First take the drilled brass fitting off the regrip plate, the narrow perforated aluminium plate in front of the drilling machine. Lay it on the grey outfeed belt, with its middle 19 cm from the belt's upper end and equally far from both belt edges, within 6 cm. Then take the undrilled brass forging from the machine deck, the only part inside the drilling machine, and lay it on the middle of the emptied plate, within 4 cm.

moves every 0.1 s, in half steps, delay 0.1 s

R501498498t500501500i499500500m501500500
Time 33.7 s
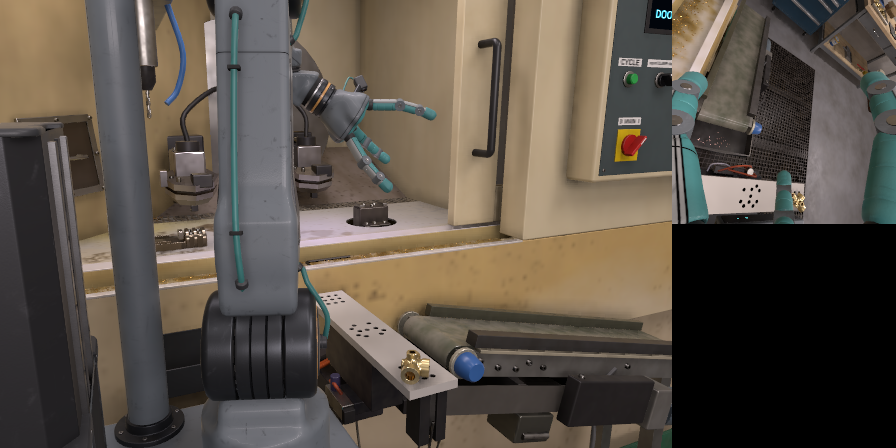C512 R529514474582556507522480404142t500418647i571541647m429541647e480460393

R500502485499502502500t500512500i490494500m510494500
R499506467497504503500
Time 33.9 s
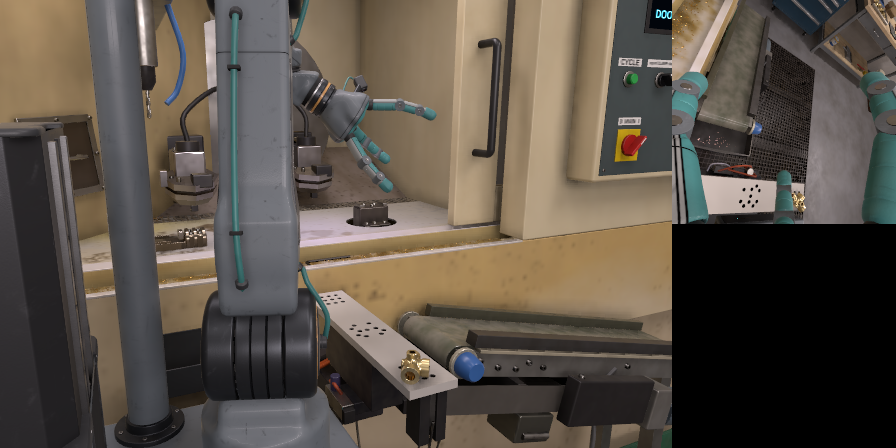C512 R528514474582556506521480404139t500422647i567539647m433539647e480460393

R497512440493506506500t500510499i491495499m509495499
R495516420492506508500t500507499i491495499m509495499
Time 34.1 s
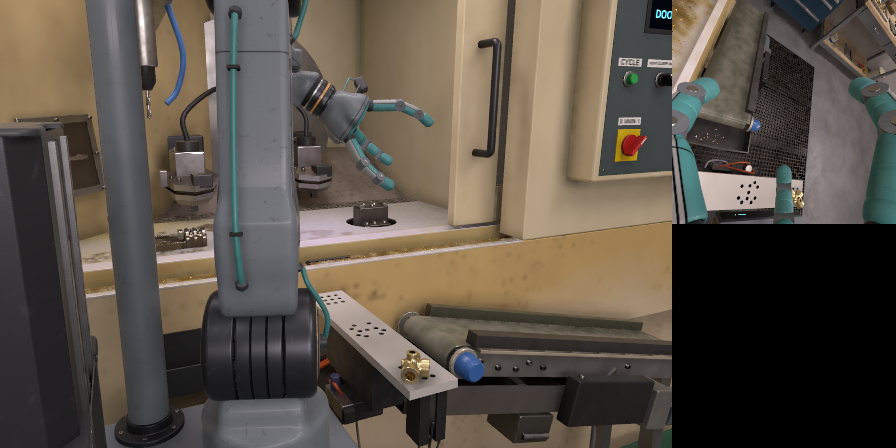C512 R528515469582558504520478404123t500430647i560535647m440535647e480460390

R493522402492508510500t500506500i490495500m510495500
R492524390489510511500t500505500i490494500m510494500
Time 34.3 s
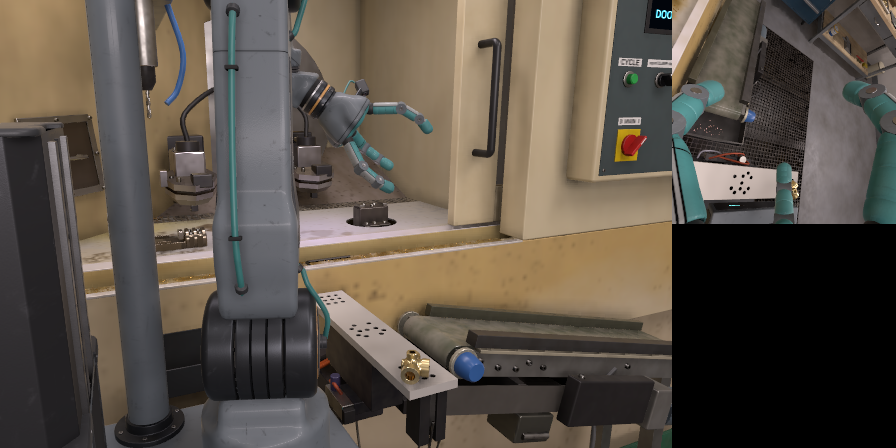C512 R527517461580560501519477405111t500435646i554531646m446531646e481459384

R491526386488512512500t500506500i489494500m511494500
R490526383488512512500t500507500i491494500m509494500
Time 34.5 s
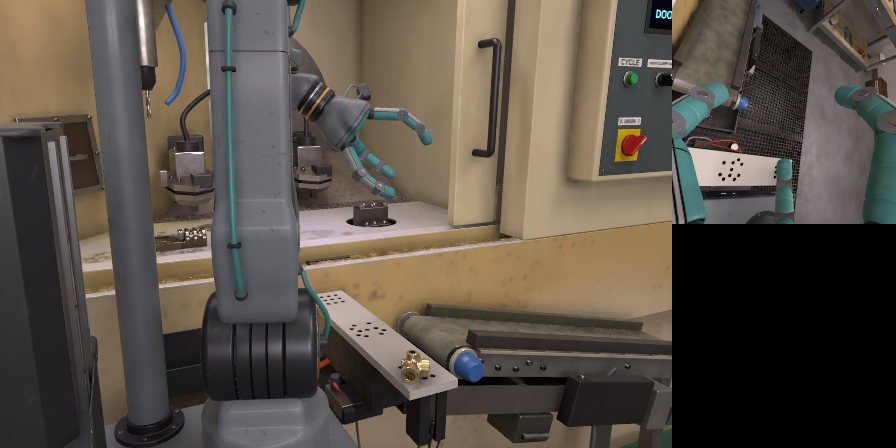C512 R526520451578562497517474405099t500438646i548528647m452528647e481459377

R490526383490512513500t500508500i496497500m504497500
R491524381490510513500t500509500i497498500m503498500
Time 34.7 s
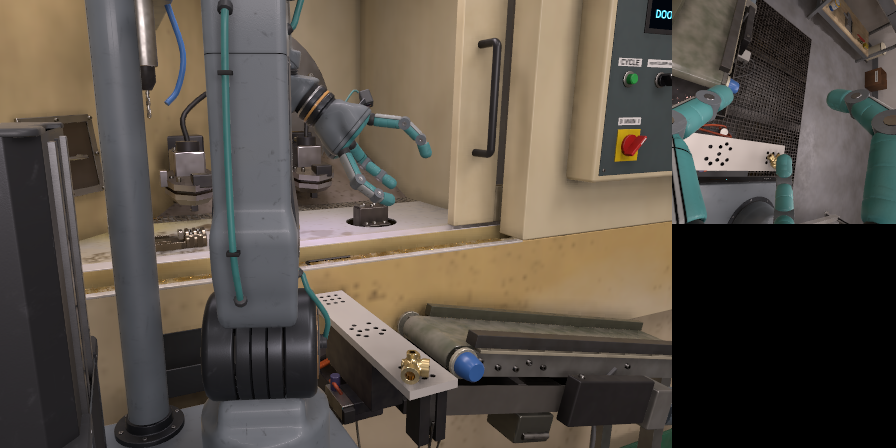C512 R525522440576565492515472405089t500443646i544525647m456525647e482460369

R492524384491510516500t500505500i499500500m501500500
R492526384491510516500t500505500i487493498m513493498
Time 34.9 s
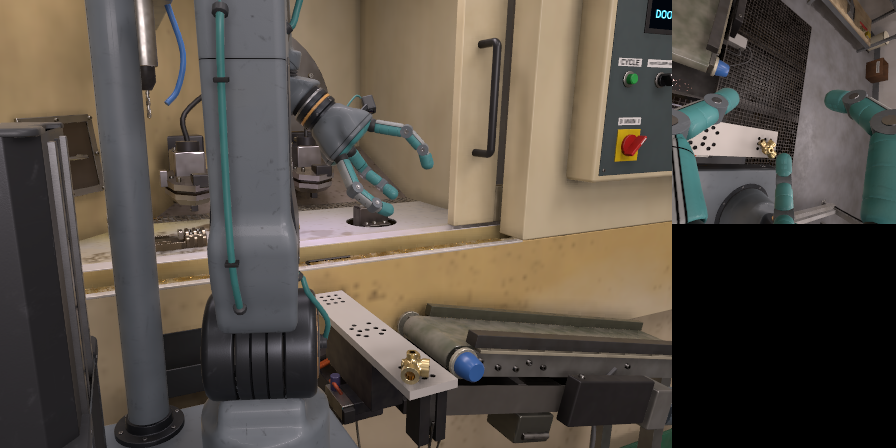C512 R524524430573568489514470406084t500448646i543525647m457525647e482461361

R491524392492510514500i499500500m501500500
R491522401493510512500t500511499i489494498m511494498
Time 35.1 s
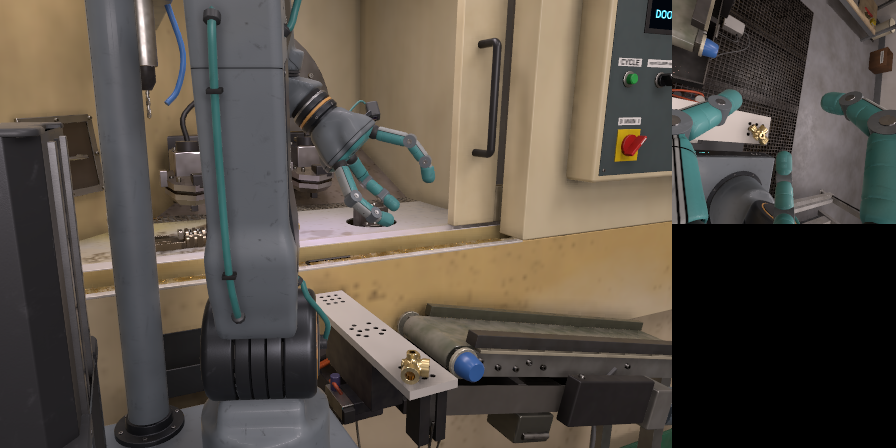C512 R523527420569571485512469406074t500450646i537521646m463521646e482463353

R493518417494508510500t500501500i505503501m495503501
R495516429496508509500
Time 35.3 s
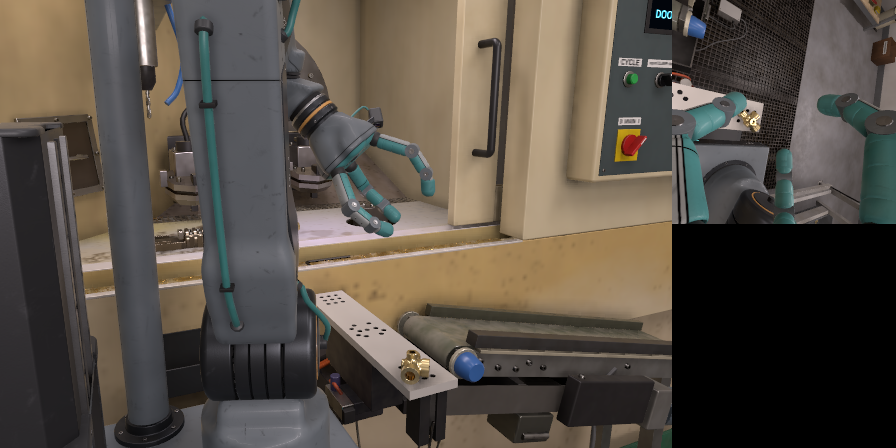C512 R522529412566573483511468406068t500456646i535520646m465520646e482465346

R497512451
R498506473498504504500
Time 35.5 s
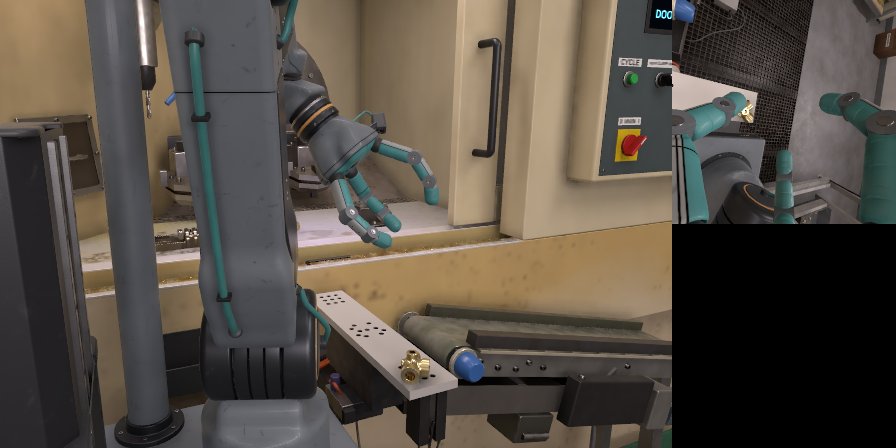C512 R521530407564574481510467406079t500452646i541524647m459524647e481467342

hold
hold
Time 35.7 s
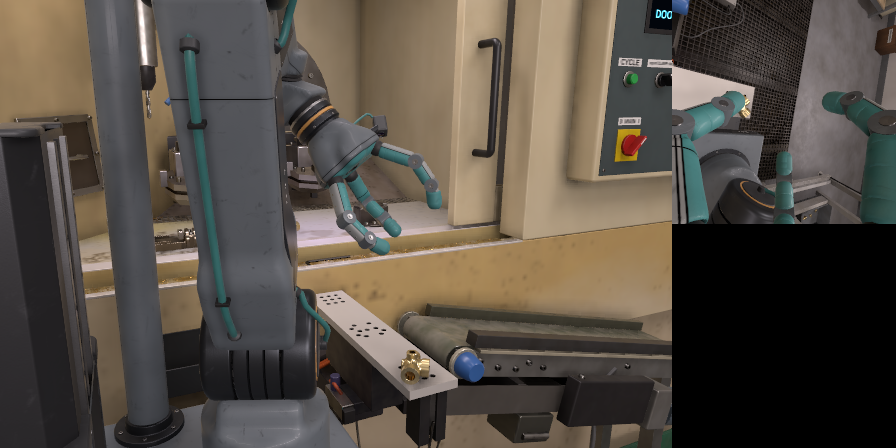C512 R521530405564574480510467406080t500452646i541524647m459524647e481468341

hold
hold
hold
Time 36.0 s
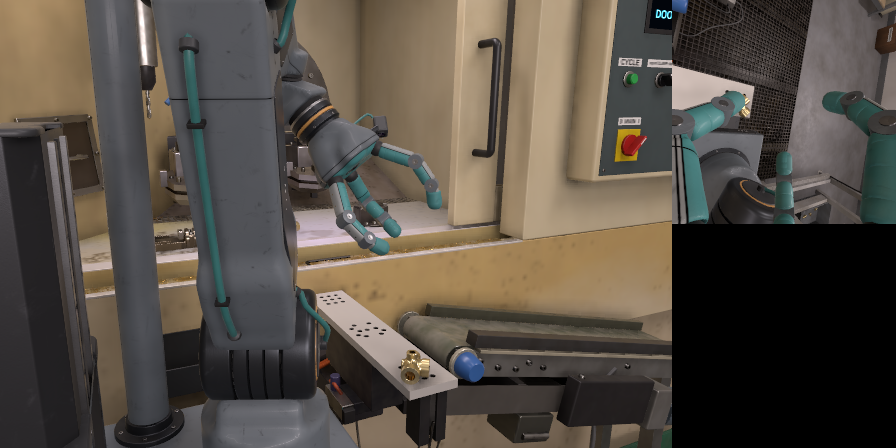C512 R521530405564574480510467406080t500452646i541524647m459524647e481467341

R504498500
hold
hold
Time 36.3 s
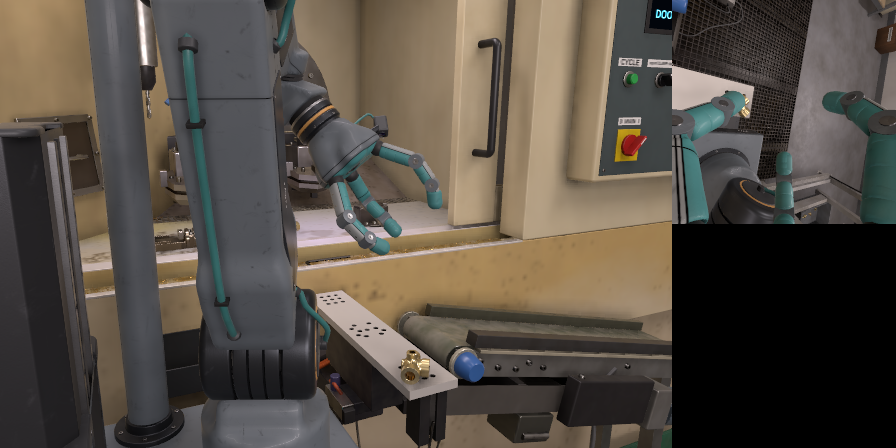C512 R521530405564574480509467406080t500452646i541524647m459524647e481467341

R502498501
hold
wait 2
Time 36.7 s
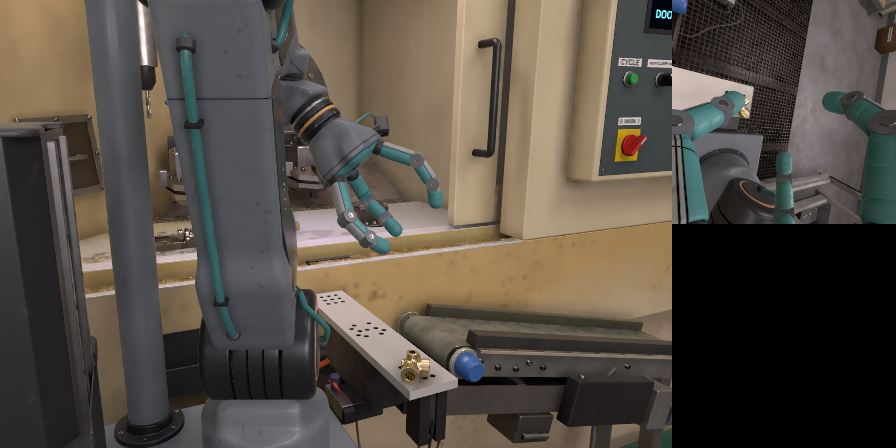C512 R521530406564574480510467406080t500452646i541524647m459524647e481467341

R500508500e500508500
R500522500e500522500
R503538499e500538500
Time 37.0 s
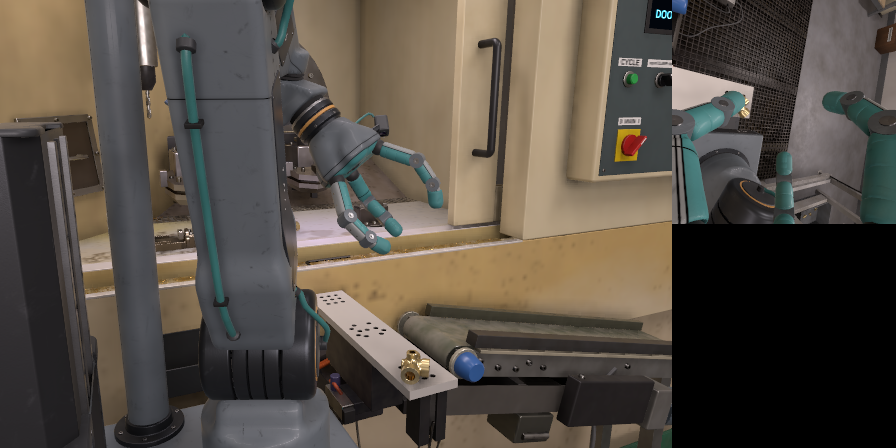C512 R521531406564574480510467406080t500452646i541524647m459524647e481469341

R503552499e500546500
R503558499e499550502
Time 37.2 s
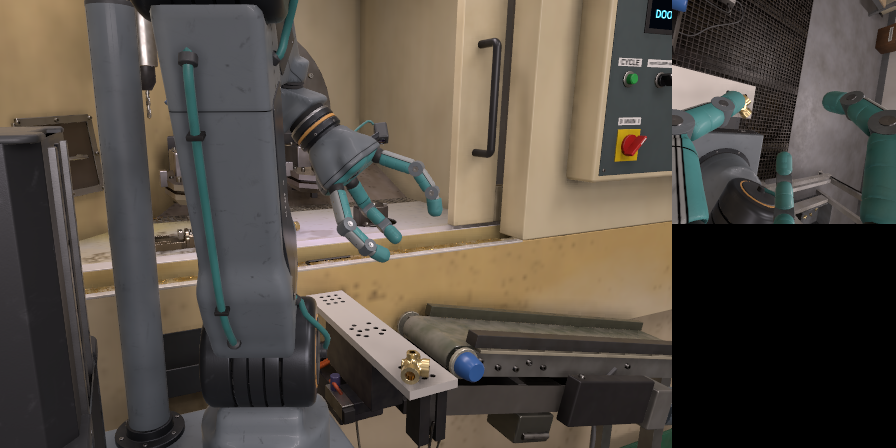C512 R521535405564574480509467406080t500452646i541524647m459524647e481473341

R502558501e501550503
R500554500e502550501
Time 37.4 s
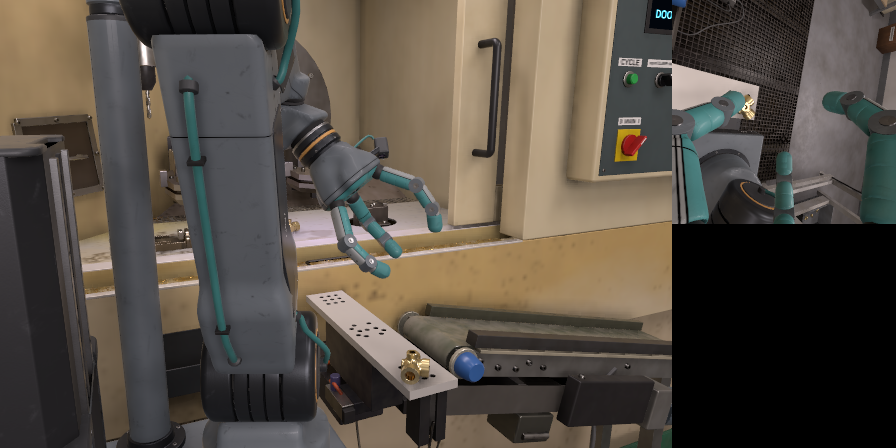C512 R521540405564574480509467406080t500452646i541524647m459524647e481477341

R500550500e500550500
R500548500e501550498
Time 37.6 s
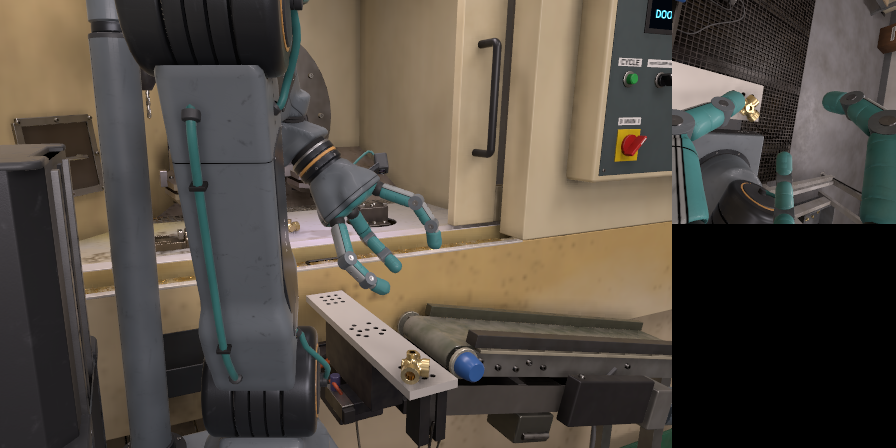C512 R521545405564574480510467406080t500452646i541524647m459524647e481482342

R502550501e500550500
R503550499e500550500
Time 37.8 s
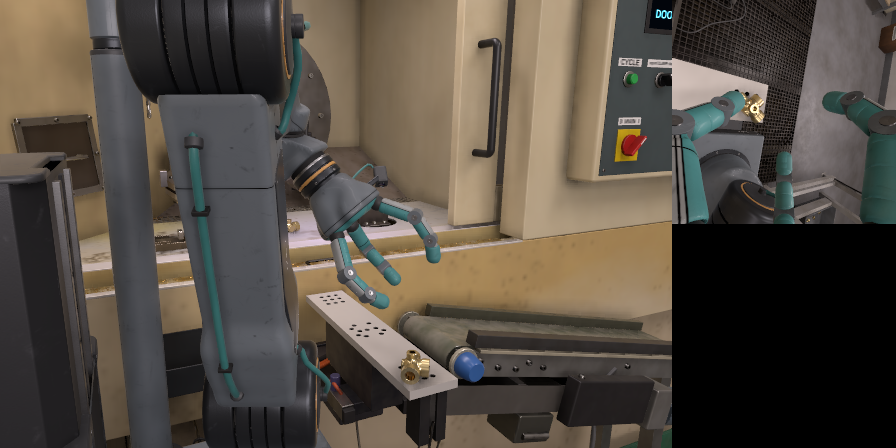C512 R521550406564574480510467406080t500452646i541524647m459524647e481486342

R503548499e500550500
R501548498e501550498
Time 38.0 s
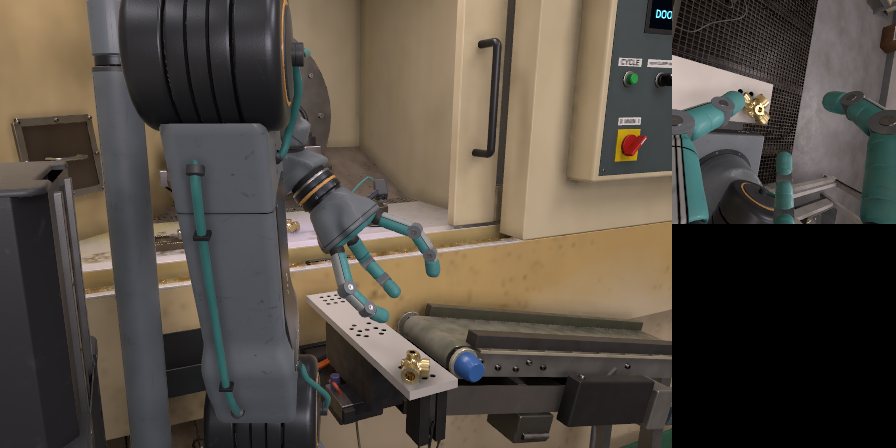C512 R521554405564574480509467406080t500452646i541524647m459524647e481490342

R500542500e501550498
R500532500e502548496
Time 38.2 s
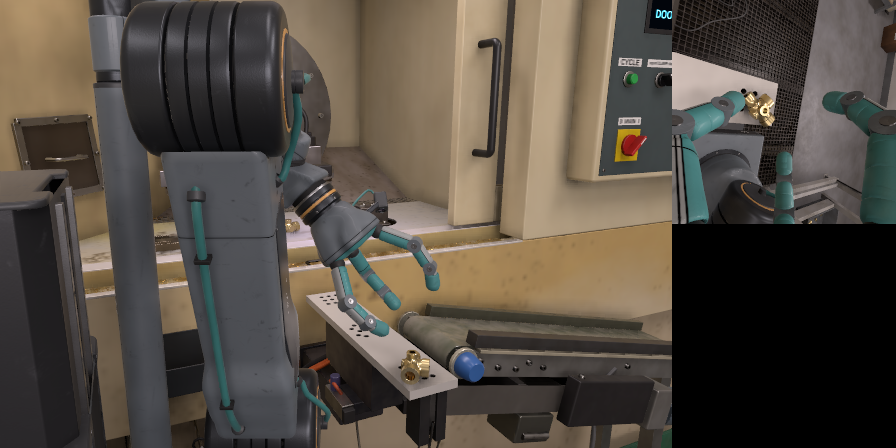C512 R521558405564574480509467406080t500452646i541524647m459524647e481495341

R502516501
hold
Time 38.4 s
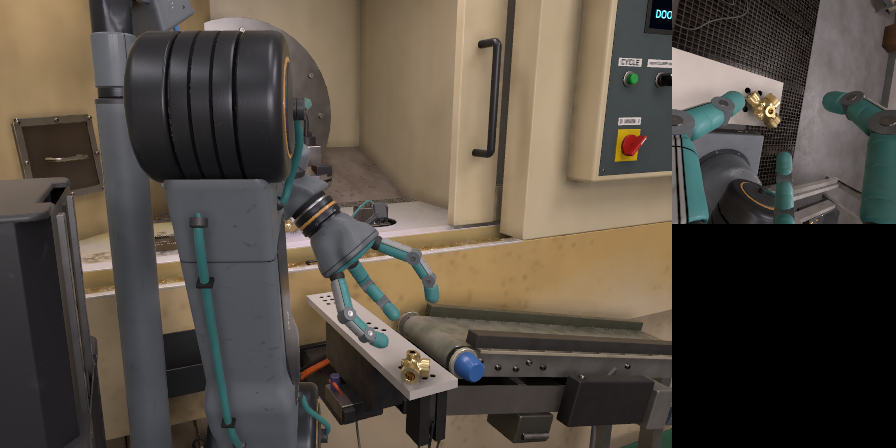C512 R521561405564574480509467406080t500452646i541524647m459524647e481499341

hold
hold
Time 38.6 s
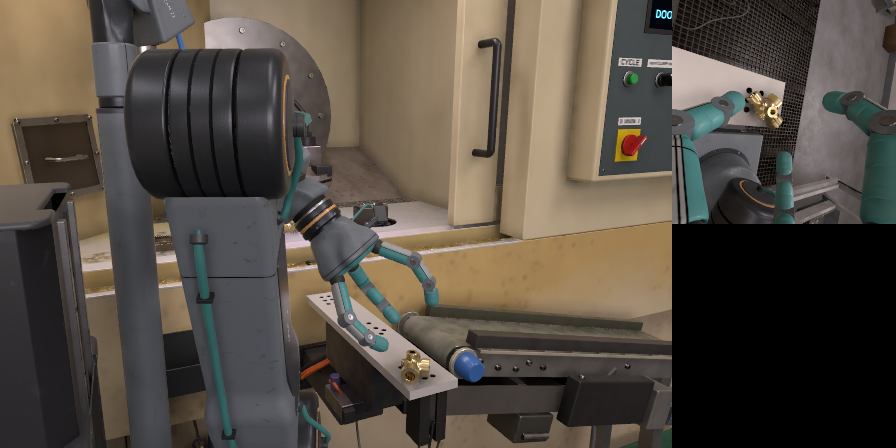C512 R521561405564574480510467406080t500452646i541524647m459524647e481499341

R510518496500502500500
R522534494500504500500
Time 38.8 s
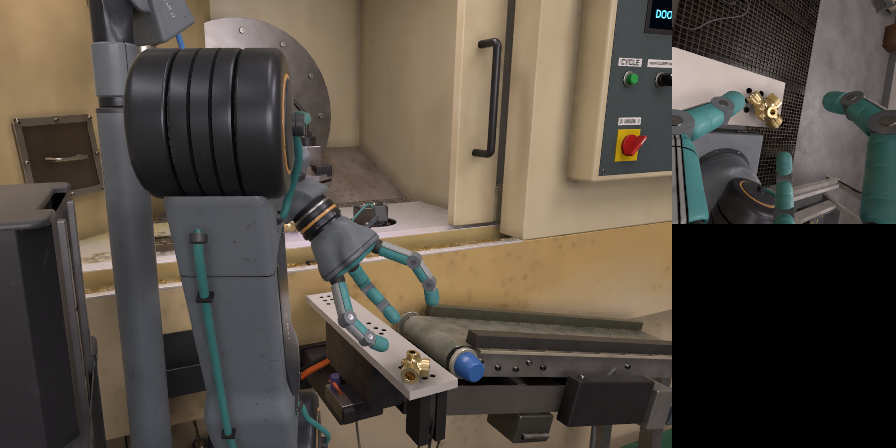C512 R521561405564574480509467406080t500452646i541524647m459524647e480498341

R529544493500506500500
R530544491
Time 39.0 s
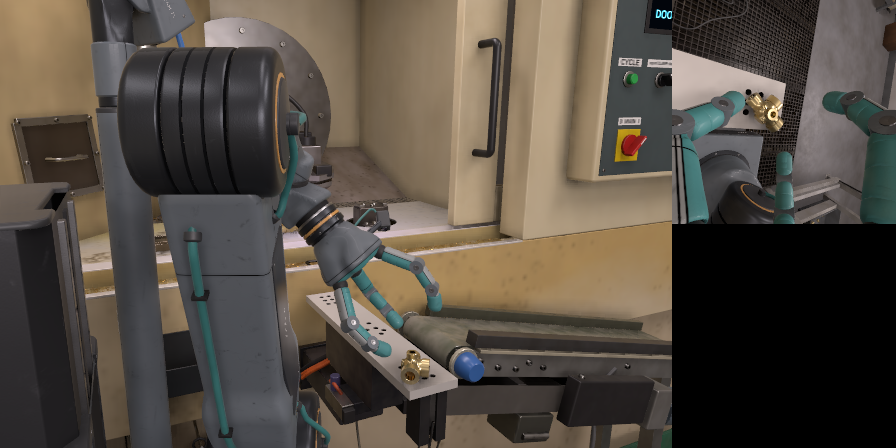C512 R523565405564574479508466406080t500452646i541524647m459524647e477498343

R525538491
R520530493
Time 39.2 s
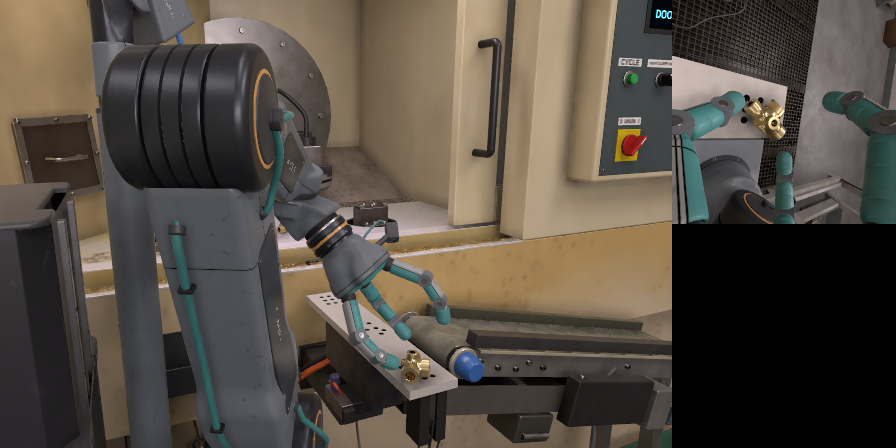C512 R526569404563574478507466406080t500452646i541524647m459524647e475497344

R510518496
R505508498
